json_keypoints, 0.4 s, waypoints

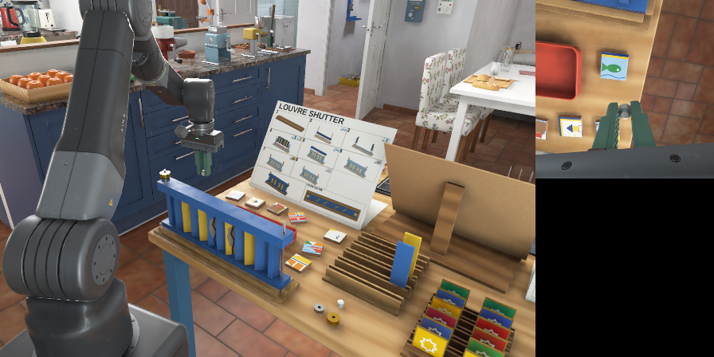R 621 126 932, -1 0 -100, -2 100 0, 13. Base. Camera -245 -451 1429, 82 35 -45, 41 -91 3
{"arm": {"points": [622.9, 126.1, 1052.0, 621.7, 109.2, 932.1, 621.1, 142.0, 931.9]}, "base": [0.0, 0.0, 0.000]}

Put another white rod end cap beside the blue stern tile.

{"arm": {"points": [667.9, 115.7, 971.1, 667.5, 100.9, 851.1, 666.9, 129.6, 851.0]}}
